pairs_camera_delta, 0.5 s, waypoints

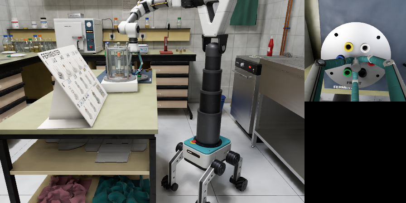R -123 -189 1557, 0 95 30, 45 -27 85, 6, tips 0 -8 199, 9 5 199, -8 5 199. Base. Camera 1157, 0 -95 -30

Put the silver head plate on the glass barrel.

position x=+0 y=-50 z=-16 rotation rx=-0.2 ry=-0.1 rz=+0.2 grip=+12 thumb thumb_x=+0 thumb_y=+20 thumb_z=-9 index index_x=-27 index_y=-16 index_z=-14 middle middle_x=+25 middle_y=-14 middle_z=-13 | base forward=+0 left=+0 turn_left=+0.0
